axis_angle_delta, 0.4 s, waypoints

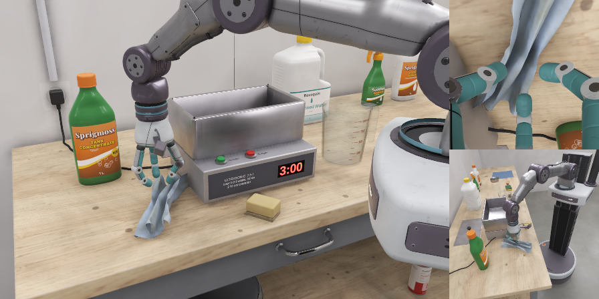R 542 -81 78, -1 0 -100, 99 10 -1, 31, tips 0 -24 122, 19 11 122, -19 11 122. Camera 165 571 461, 31 -86 -40, -94 -34 -1

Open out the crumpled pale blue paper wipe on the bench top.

position: -1.1 0.0 -0.9; rotation: -0.02 0.01 1.00 2.6; gripper: 3.1; thumb: 0.0 0.1 0.1; index: 0.0 0.0 0.1; middle: 0.0 0.0 0.1
